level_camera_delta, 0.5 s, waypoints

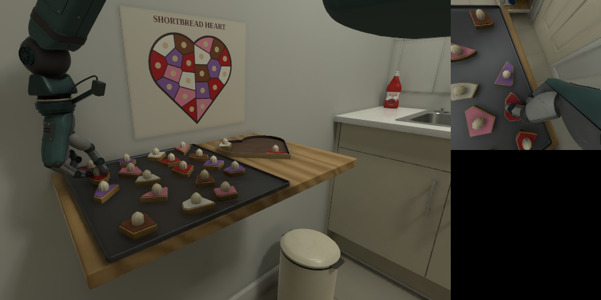R -295 207 517, 25 80 55, -33 60 -73, 0, tips 48 36 121, 20 45 119, 5 40 64. Base. Camera 234, 0 30 96, 100 1 0

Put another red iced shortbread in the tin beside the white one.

R517465513500500500500t497501500i500500500m500500500 B500500500
